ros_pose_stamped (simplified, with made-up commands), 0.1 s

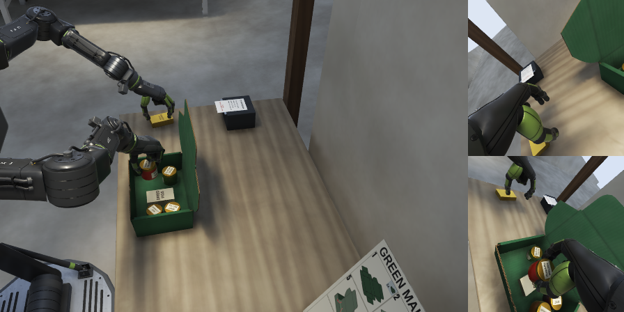R 467 37 137, 1 -1 -100, 80 60 0, 43, tips 15 17 124, 23 75 125, 7 75 125, -10 43 56, -22 41 51. L 517 323 111, 6 -5 -100, -100 2 -6, 59, tips 15 -10 124, 24 -84 126, 6 -84 125, -10 -40 66, -22 -39 59. Base. Camera 529 -906 989, 16 73 -67, 98 -20 1
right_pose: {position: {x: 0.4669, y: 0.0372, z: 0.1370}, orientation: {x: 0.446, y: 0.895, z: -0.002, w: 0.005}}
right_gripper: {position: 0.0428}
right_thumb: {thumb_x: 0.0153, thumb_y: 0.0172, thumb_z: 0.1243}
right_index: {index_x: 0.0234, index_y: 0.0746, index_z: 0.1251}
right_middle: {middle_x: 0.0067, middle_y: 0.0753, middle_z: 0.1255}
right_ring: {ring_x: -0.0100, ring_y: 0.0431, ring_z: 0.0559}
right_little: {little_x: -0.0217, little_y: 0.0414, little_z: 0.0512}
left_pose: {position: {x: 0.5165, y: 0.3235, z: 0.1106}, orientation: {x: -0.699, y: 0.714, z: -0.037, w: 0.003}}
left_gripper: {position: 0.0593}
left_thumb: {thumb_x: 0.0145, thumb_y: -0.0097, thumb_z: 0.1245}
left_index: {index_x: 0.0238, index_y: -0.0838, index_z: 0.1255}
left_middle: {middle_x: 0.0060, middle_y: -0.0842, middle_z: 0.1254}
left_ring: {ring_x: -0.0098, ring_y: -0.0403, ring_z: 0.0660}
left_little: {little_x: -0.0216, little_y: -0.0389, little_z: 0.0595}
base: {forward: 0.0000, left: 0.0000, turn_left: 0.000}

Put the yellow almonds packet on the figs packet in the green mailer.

right_pose: {position: {x: 0.4599, y: 0.0815, z: 0.1308}, orientation: {x: 0.430, y: 0.903, z: -0.003, w: 0.005}}
right_gripper: {position: 0.0281}
right_thumb: {thumb_x: 0.0164, thumb_y: 0.0388, thumb_z: 0.1200}
right_index: {index_x: 0.0224, index_y: 0.0653, index_z: 0.1240}
right_middle: {middle_x: 0.0063, middle_y: 0.0627, middle_z: 0.1221}
right_ring: {ring_x: -0.0102, ring_y: 0.0434, ring_z: 0.0556}
right_little: {little_x: -0.0210, little_y: 0.0405, little_z: 0.0520}
left_pose: {position: {x: 0.5269, y: 0.3763, z: 0.1009}, orientation: {x: -0.733, y: 0.680, z: -0.015, w: 0.001}}
left_thumb: {thumb_x: 0.0146, thumb_y: -0.0098, thumb_z: 0.1245}
left_index: {index_x: 0.0241, index_y: -0.0836, index_z: 0.1256}
left_middle: {middle_x: 0.0060, middle_y: -0.0845, middle_z: 0.1254}
left_ring: {ring_x: -0.0098, ring_y: -0.0403, ring_z: 0.0662}
left_little: {little_x: -0.0215, little_y: -0.0387, little_z: 0.0596}
base: {forward: 0.0000, left: -0.0001, turn_left: 0.000}
